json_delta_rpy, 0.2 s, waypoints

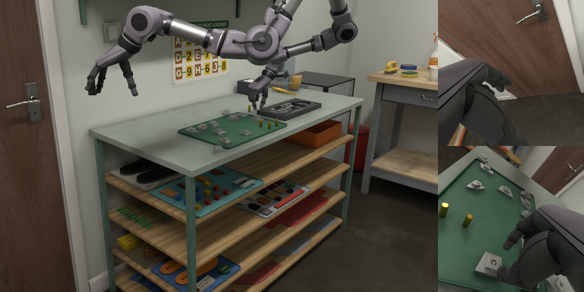R 257 -306 922, 3 5 -100, 69 73 6, 13, tips 15 27 124, 22 67 126, 5 43 74, -11 40 66, -27 38 59. L 593 425 1133, 0 0 -100, -100 0 0, 96, tips 15 12 123, 26 -105 124, 5 -106 125, -16 -106 122, -40 -102 103. Base. Camera 73 1468 1389, 19 -92 -35, -98 -20 1

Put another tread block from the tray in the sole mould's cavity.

{"right": {"position": {"x": 3.7, "y": 6.5, "z": -13.3}, "thumb": {"thumb_x": 0.1, "thumb_y": -0.1, "thumb_z": 0.0}, "index": {"index_x": -0.1, "index_y": -0.3, "index_z": 0.0}, "middle": {"middle_x": 0.0, "middle_y": 0.0, "middle_z": -0.6}, "ring": {"ring_x": -0.1, "ring_y": 0.0, "ring_z": -0.5}, "little": {"little_x": -0.1, "little_y": 0.1, "little_z": -0.1}}, "left": {"position": {"x": -0.2, "y": -0.2, "z": -0.2}, "rotation": {"roll": 0.0, "pitch": 0.1, "yaw": 0.0}, "thumb": {"thumb_x": 0.0, "thumb_y": -0.1, "thumb_z": 0.0}}, "base": {"forward": -0.1, "left": 0.1, "turn_left": 0.0}}
